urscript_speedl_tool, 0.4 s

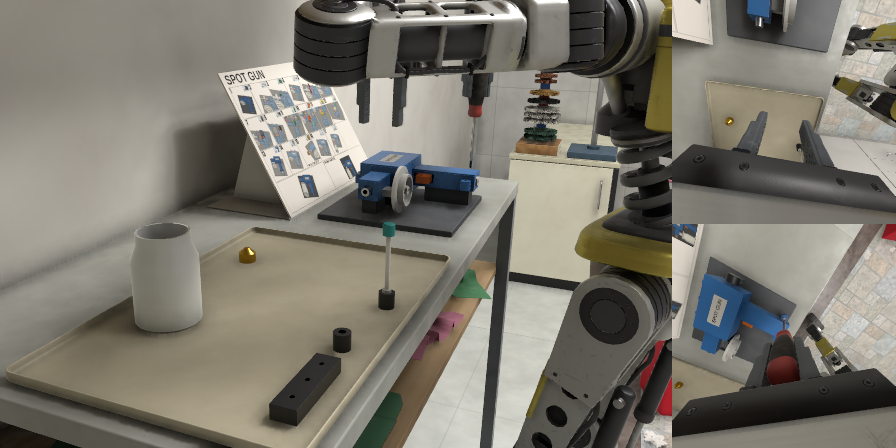R 274 159 1323, -1 100 2, 95 1 31, 29. L 71 168 1048, 0 100 0, 89 0 -47, 46. Base. Camera 391, 0 31 95, 100 -1 0

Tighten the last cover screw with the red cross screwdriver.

speedl(in_tool([0.000, 0.000, 0.001, 0.04, 0.00, -2.23]), a=5) # right
rq_move(211) # right
speedl(in_tool([0.000, 0.000, 0.000, 0.00, 0.00, 0.00]), a=5) # left
rq_move(149) # left
set_base([0.000, 0.000, 0.000])
